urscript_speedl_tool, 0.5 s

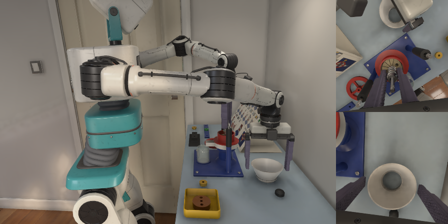R 347 442 748, 0 100 0, 98 0 -19, 128. L 227 316 880, -1 100 0, -57 0 -82, 25. Base. Camera 495, -2 27 96, 100 6 0

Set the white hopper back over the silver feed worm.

speedl(in_tool([0.000, -0.001, 0.001, 0.00, 0.00, 0.00]), a=5) # right
rq_move(53) # right
speedl(in_tool([0.000, 0.000, 0.024, 0.00, 0.00, 0.00]), a=5) # left
rq_move(162) # left
set_base([0.000, 0.000, 0.000])
